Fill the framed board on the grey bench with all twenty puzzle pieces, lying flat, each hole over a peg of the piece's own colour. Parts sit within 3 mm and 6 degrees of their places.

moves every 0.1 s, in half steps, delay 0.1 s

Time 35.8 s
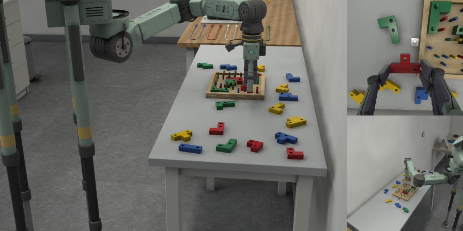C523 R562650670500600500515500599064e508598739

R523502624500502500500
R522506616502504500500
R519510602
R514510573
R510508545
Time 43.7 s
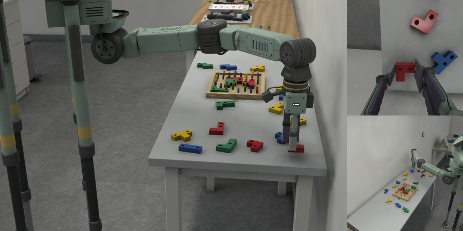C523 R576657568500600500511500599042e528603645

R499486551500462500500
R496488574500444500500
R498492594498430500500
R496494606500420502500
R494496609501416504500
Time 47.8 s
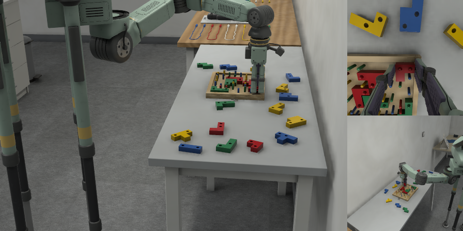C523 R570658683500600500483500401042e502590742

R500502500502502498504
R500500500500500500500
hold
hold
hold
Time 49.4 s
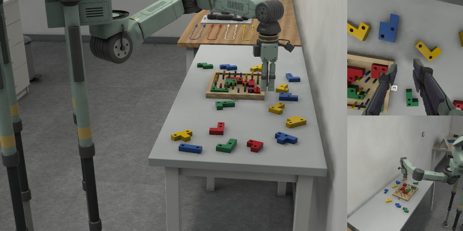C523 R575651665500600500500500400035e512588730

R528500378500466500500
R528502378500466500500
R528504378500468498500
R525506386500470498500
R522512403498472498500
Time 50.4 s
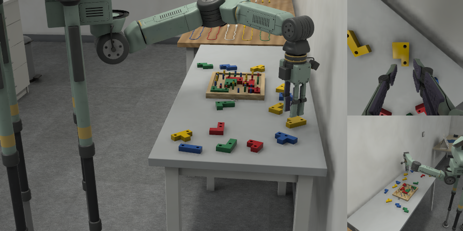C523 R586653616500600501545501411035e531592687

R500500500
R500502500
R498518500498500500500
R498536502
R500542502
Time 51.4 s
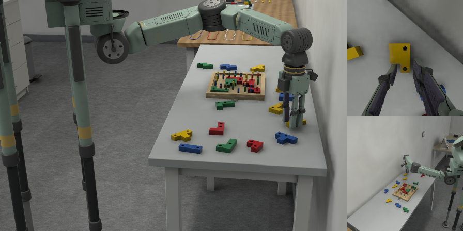C523 R586662616500600500545500411035e532596689

R500500500500500500479
hold
hold
hold
hold
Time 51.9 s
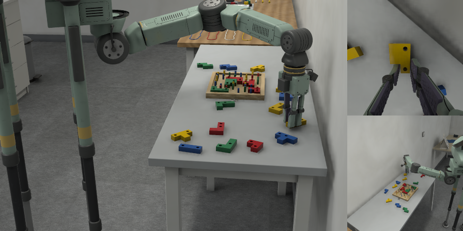C523 R586662616500600500545500411021e532596689

hold
R500496500
R500480500
R500466500
R500472500
R500488500
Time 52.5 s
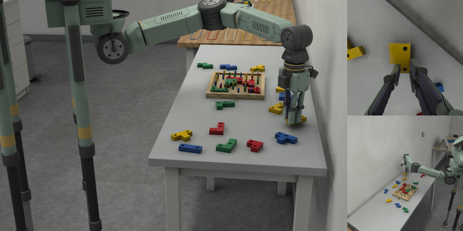C523 R586659616500600499545500411020e531594689

hold
hold
R494494511500506500500
R488488526500516500500
R477486553500532500500
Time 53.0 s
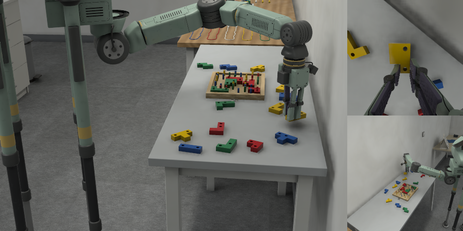C523 R585656618500600500542500409020e531593689

R466488575500546500500
R457488593500556500500
R453488603500562502500
R449486608500566502500
R449484608500566502500
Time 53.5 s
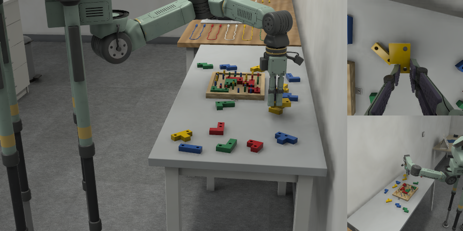C523 R575653640501600499497499400020e524590711

R448484610502568502500
R449484608502566502500
R451490606500566502500
R449498608500566502500e427524583
R450500610500566502500e422530580
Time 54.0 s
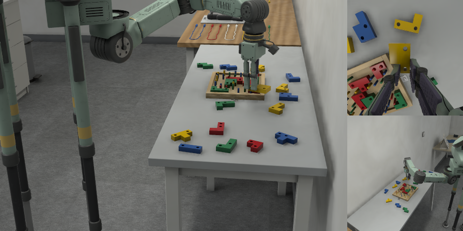C523 R562649668501600499440500420020e507590737

R450500610502566502500
R450500610502568502500
R449502608500568502500
R449502608500566502500
R449504608500566500500
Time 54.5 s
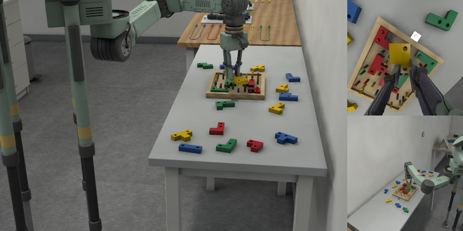C523 R548650696500600500405500468020e484598756

R454506599500562500500
R462510586500552500500
R472510562502538502500e445502513
R482508538502524502500e462478504
R493504517e480480501
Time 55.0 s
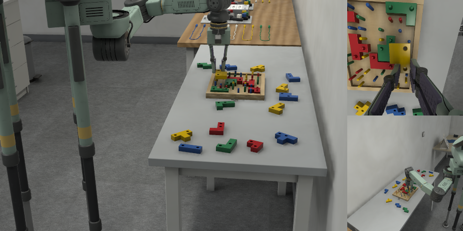C523 R538652718500600500401500514020e462605764

R497500507500504500500e494490499
R500500500
hold
hold
hold
R500502500498498500500
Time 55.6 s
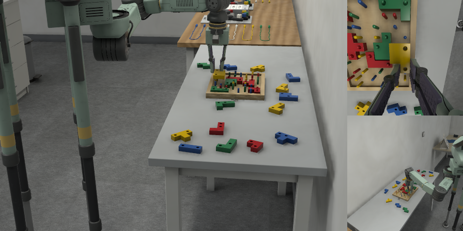C523 R537652720500600500402500517020e460602764

R500504502494498501500
R502504502492500501500
R502506500492500501500
R500508500
R500510502
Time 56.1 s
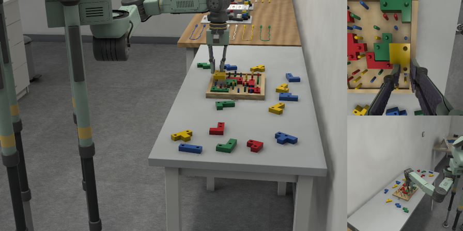C523 R538653720499600495401500516020e459604765

R500510500
R500510500
R500510500
R500510500
R500510500
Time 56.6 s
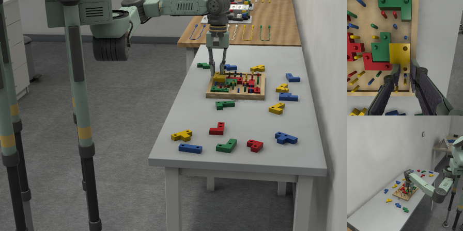C523 R538656720499600495401500517020e459605765

R500510500
R500510500
R500510500
R500510500
hold
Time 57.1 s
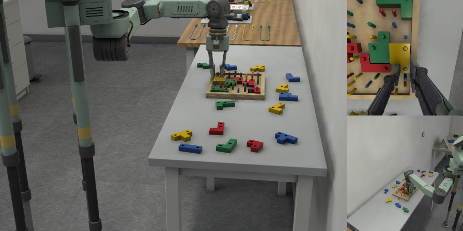C523 R538658720499600495401500516020e459607765

R500502500500500500510
R500502500500500500504
hold
hold
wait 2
R500480500
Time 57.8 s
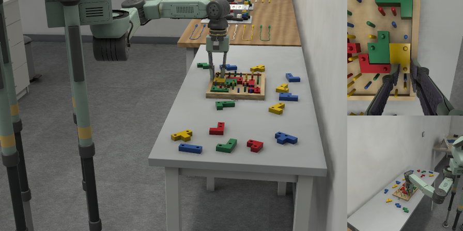C523 R538659720499600495401500516024e459607765

R500460498
R500460488500498500500
R502474473500498500540
R503484447502494500540
R501488423502492500540
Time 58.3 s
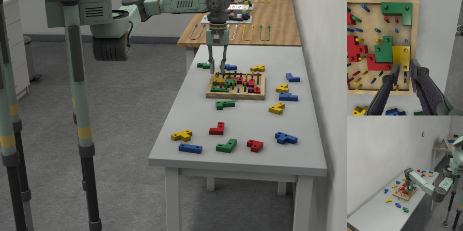C523 R538653718499600495401500516024e460603765

R502494404502490500540
R504498394502490500540
R504498390502488500535
R503498388502488500500
R504502390502488500500
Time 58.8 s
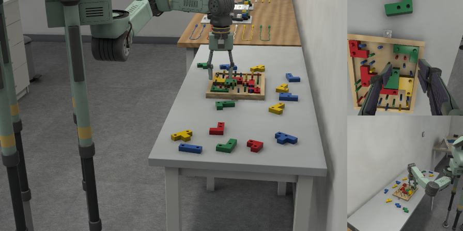C523 R539650692500600498400500507061e476596759

R504506392502490500500
R503508400502490500500
R501512413500492500500
R501514437500494500500
R501510461500496500500
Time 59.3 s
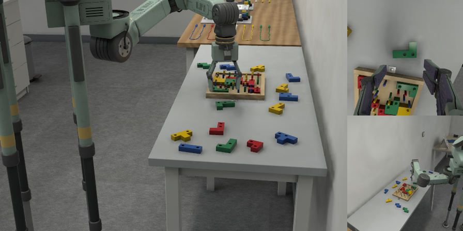C523 R539652665500600500400500497079e497590745

R501506484
hold
hold
hold
R502518500
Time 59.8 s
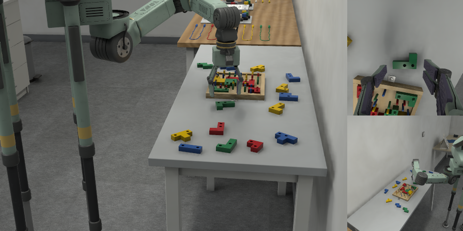C523 R539654660500600500400500495079e501590742

R502534502
R500540502
R500534502
R500522500498500498500
R500512500
